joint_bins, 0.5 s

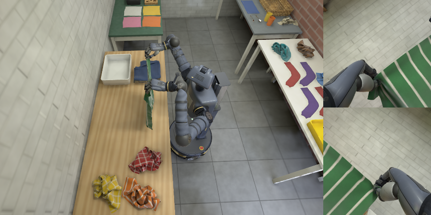R joints 147 58 -77 117 82 -88 57, 409 -211 547, 64 5 -77, 77 6 64, 0, tips 16 47 122, 19 56 126, 4 51 125, -13 48 121, -28 49 109. L joints 124 37 -56 111 70 -88 56, 447 71 546, 61 -22 -76, -71 27 -65, 0, tips 13 -45 124, 24 -51 126, 3 -52 126, -13 -47 122, -28 -49 109. Torso joints 587. Base. Camera 481 768 1423, -9 -52 -85, -98 18 -1

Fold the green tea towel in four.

128 128 128 128 128 128 128 0 128 128 128 128 128 128 128 128 128 128 128 128 128 128 128 128 128 128 128 128 128 128 0 128 128 128 128 128 128 128 128 128 128 128 128 128 128 128 128 128 128 128
